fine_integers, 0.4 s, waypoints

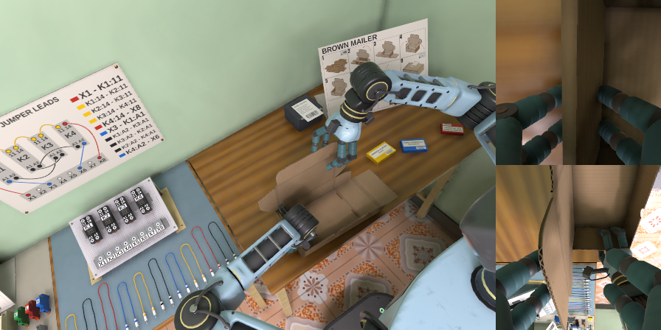R 461 -52 270, 8 40 -91, -100 6 -6, 48, tips 19 -32 131, 19 32 131, -19 32 131, -19 -32 131. L 402 109 27, 20 -3 -98, -5 -100 2, 21, tips 19 23 129, 19 -14 129, -19 -14 129, -19 26 130. Base. Camera 105 281 888, 59 -18 -79, -50 -85 -18
46060,-5195,26986,-19118,20109,3377,4824,1866,-3218,13114,1857,3226,13119,-1857,3213,13112,-1857,-3237,13125,40224,10886,2677,31034,-788,3082,2083,1862,2304,12922,1857,-1398,12888,-1857,-1397,12946,-1857,2589,12983,0,0,0

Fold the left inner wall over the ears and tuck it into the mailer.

46138,-5179,26946,-19122,20119,3387,4799,1866,-3176,13118,1857,3270,13142,-1857,3263,13119,-1857,-3242,13091,40273,10919,1819,31735,-713,3111,549,1862,623,12376,1857,1050,11620,-1857,1254,11572,-1857,-53,12022,4,-2,-1
